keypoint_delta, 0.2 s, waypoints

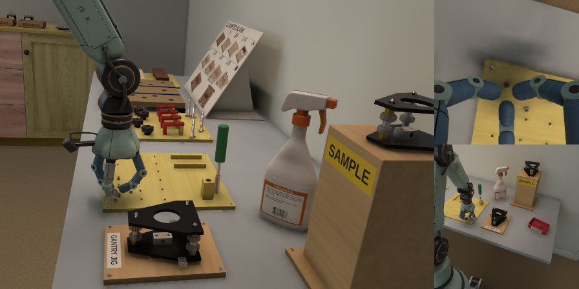R -172 420 796, 0 100 0, 6 0 100, 15, tips 0 -15 133, 13 8 133, -13 8 133. Base. Camera 440, 3 34 94, 99 -10 0

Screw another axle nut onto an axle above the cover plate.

R499514500501500495501500504t500500500i500500500m500500500 B500500500
